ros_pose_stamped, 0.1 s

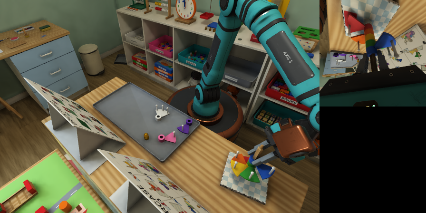R 700 -3 134, 2 -65 -76, 100 3 0, 26. Camera 1014 -282 688, -72 -3 -69, 1 100 -6
pose: {position: {x: 0.6996, y: -0.0035, z: 0.1338}, orientation: {x: 0.653, y: 0.674, z: -0.242, w: 0.248}}
gripper: {position: 0.0262}

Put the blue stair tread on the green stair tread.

pose: {position: {x: 0.6994, y: -0.0037, z: 0.1338}, orientation: {x: 0.652, y: 0.674, z: -0.242, w: 0.248}}
gripper: {position: 0.0462}
